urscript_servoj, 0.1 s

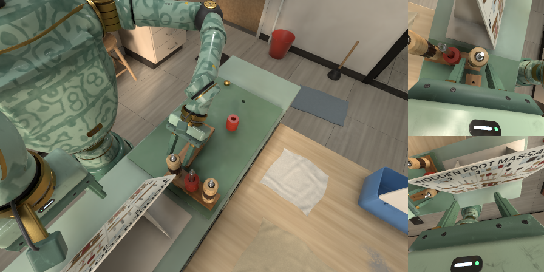R joints 134 35 -109 93 -97 113 -163, 476 -182 1191, 0 0 -100, 0 -100 0, 80. L joints 93 41 -93 105 120 -66 167, 470 67 1002, 1 -55 -84, -100 -2 0, 46. Torso joints 339. Base. Camera 678 -137 1552, -29 47 -84, 82 58 4
servoj([2.3332, 0.6115, -1.9010, 1.6280, -1.6966, 1.9675, -2.8482]) # right
rq_move(70) # right
servoj([1.6264, 0.7228, -1.6254, 1.8329, 2.1011, -1.1437, 2.9133]) # left
rq_move(148) # left
set_torso([0.339])
set_base([0.000, 0.000, 0.0000])

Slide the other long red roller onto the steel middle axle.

servoj([1.6234, 0.8388, -1.6041, 1.8411, 2.1827, -1.2011, 2.8135]) # left
